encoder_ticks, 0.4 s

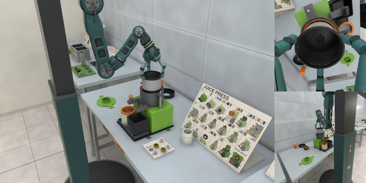R joints 7 1 139 -24 -105 -155, 365 -78 330, 1 1 -100, -70 71 0, 109, tips 0 -63 153, 53 31 153, -54 31 153. Torso joints 811. Base. Camera -227 -1144 860, 38 80 -46, 90 -44 -2
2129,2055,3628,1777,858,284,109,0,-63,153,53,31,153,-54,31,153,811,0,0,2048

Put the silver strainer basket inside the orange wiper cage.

2129,2018,3587,1784,931,316,94,0,-55,153,41,22,153,-43,23,153,811,0,0,2048
